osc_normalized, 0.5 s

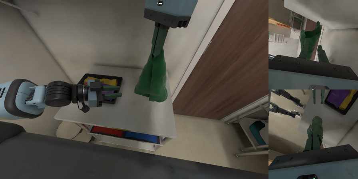R 459 -15 383, -6 8 -100, 77 64 1, 2. L 419 122 203, 45 -83 -33, 88 47 1, 31. Base. Head 8 50. Camera 177 11 518, 64 9 -76, 15 -99 0

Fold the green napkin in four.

[0.173, -0.008, -0.008, -0.254, -0.218, 0.028, 0.99, 0.005, -0.185, -0.089, 0.012, 0.014, -0.017, 0.50, 0.000, 0.000, 0.000, 0.000, 0.000]
